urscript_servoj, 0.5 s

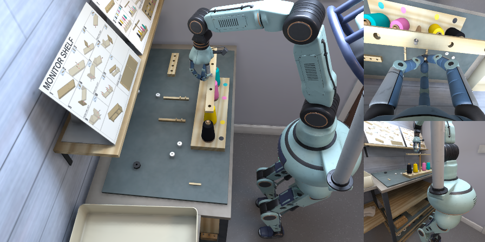R joints 24 8 96 6 70 -90, 415 -166 1143, 1 4 -100, 43 90 4, 8, tips 0 -10 148, 13 8 148, -9 5 148. Torso joints 283. Base. Camera 374 771 2053, 10 -61 -79, -100 -6 -8
servoj([0.4143, 0.1418, 1.6704, 0.0969, 1.2195, -1.5733])
rq_move(241)
set_thumb([0.000, -0.010, 0.148])
set_index([0.013, 0.008, 0.148])
set_middle([-0.009, 0.005, 0.148])
set_torso([0.283])
set_base([0.000, 0.000, 0.0000])

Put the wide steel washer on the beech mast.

servoj([0.4659, 0.0773, 1.6970, 0.0625, 1.2533, -1.6229])
rq_move(255)
set_thumb([0.000, 0.002, 0.142])
set_index([0.000, -0.001, 0.140])
set_middle([0.006, -0.003, 0.139])
set_base([0.000, 0.000, -0.0001])
